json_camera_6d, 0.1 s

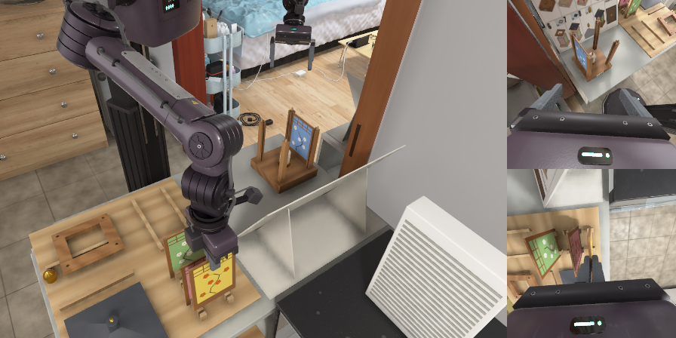R -79 182 729, -3 75 66, 56 55 -61, 3. L 120 -333 1192, -7 100 3, -100 -7 1, 110. Base. Camera 814, 4 -74 -67
{"right": {"position": [-0.079, 0.182, 0.729], "rotation": [0.826, -0.352, 0.440, 0.563, 0.553, -0.614], "gripper": 0.003}, "left": {"position": [0.120, -0.333, 1.192], "rotation": [-0.011, 0.033, -0.999, -0.998, -0.066, 0.009], "gripper": 0.110}, "base": [0.000, 0.000, 0.000]}

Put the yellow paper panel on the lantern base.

{"right": {"position": [-0.077, 0.148, 0.700], "rotation": [0.827, -0.352, 0.440, 0.562, 0.556, -0.613], "gripper": 0.000}, "left": {"position": [0.120, -0.333, 1.193], "rotation": [-0.010, 0.032, -0.999, -0.998, -0.067, 0.008], "gripper": 0.110}, "base": [0.000, 0.000, 0.000]}
